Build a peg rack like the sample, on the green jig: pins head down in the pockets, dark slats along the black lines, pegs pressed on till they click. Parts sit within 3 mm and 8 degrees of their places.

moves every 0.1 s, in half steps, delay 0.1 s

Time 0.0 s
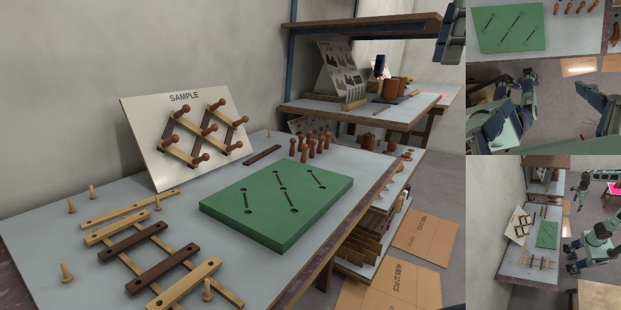C521 R598508387500600500550500586138e608417303

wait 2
Re517504501
Re527506502
R499500498500500500460e527506502
R478510488500502500460e520506497
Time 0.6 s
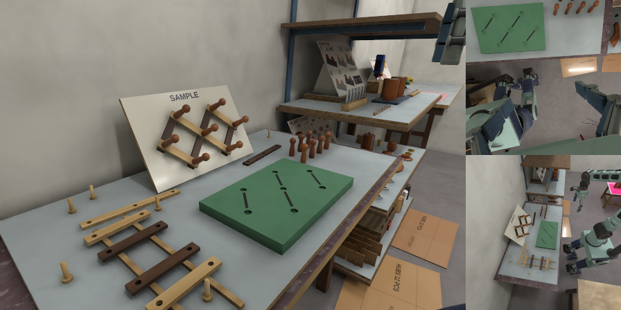C521 R598508387500600500550500587138e611417304

R456522475500502500460
R434532463500502500460
R422538455500504500460
R414542450500506500460
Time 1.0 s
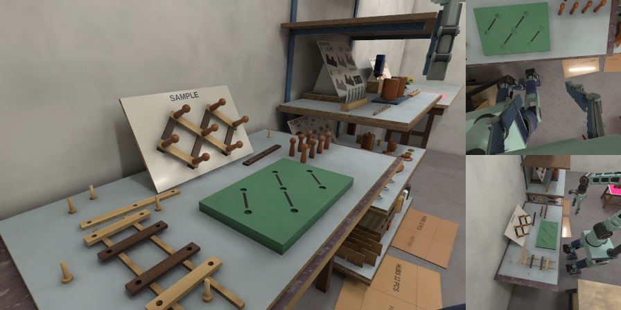C521 R590513383500600500551500586098e614418303

R414544450499504503460
R415544452499504503460
R413542451499504503500
R413542451499504503500
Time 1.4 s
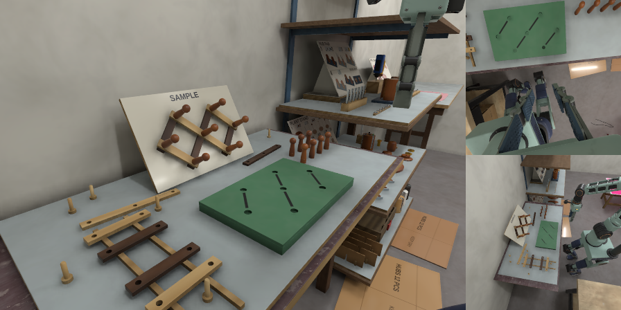C521 R571522372501600500554499584040e611418303

R500500500500500500500
hold
hold
hold
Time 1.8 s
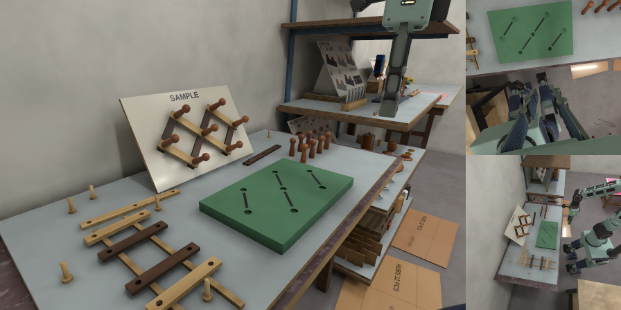C521 R567524370501600500555499584029e610417303

hold
R498500504
R477506517e476494522
R451512531
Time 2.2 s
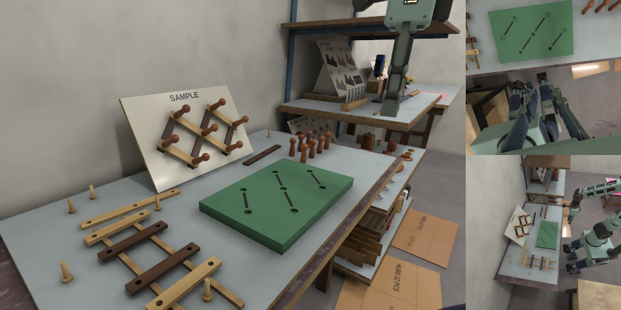C521 R566524370501600500555499584029e609417304

R428516543500502500500
R412520548
R405526541501504502500
R401532527501504502500
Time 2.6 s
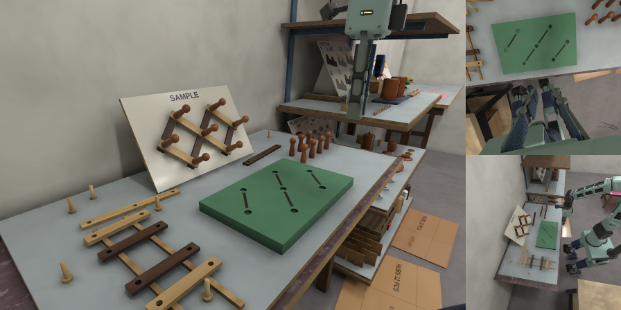C521 R552527378501600500556500583029e591415313

R400536506501504502500
R402538486501504502500
R409538460501504502500
R418540441501504502500
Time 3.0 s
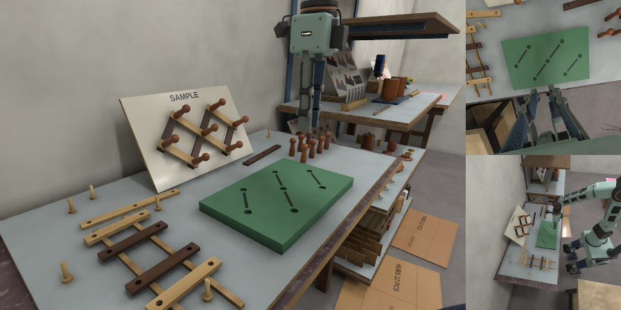C521 R531535380502600499558500581029e570418319

R427540428502504503500
R436538420499504503500
R440536415499504503500
R441538417499504503500
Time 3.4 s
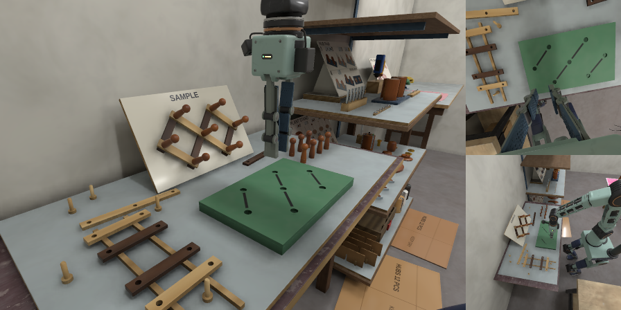C521 R515543366501600500561499579029e562420316

R441538414499504503500
R442538416498504501500e460514471
R442538416498504501500
R442542416500504500500
